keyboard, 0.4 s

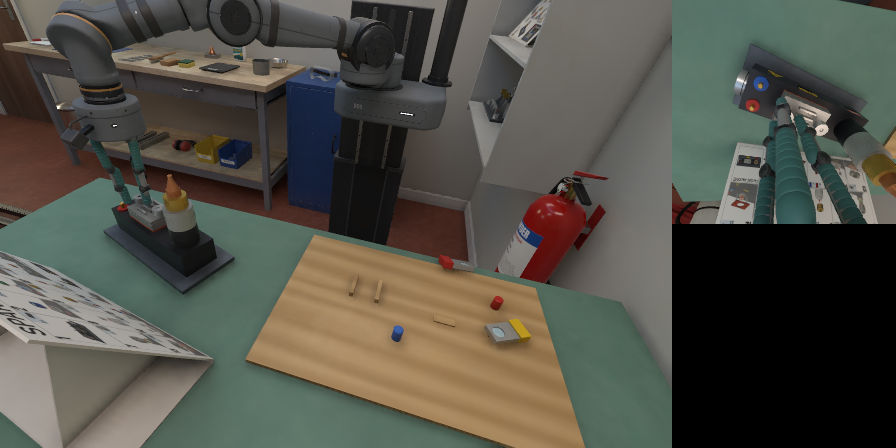R -396 389 582, 0 100 0, 84 0 55, 31. Base. Camera 507, 5 60 80, 100 -8 0

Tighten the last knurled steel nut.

> q45
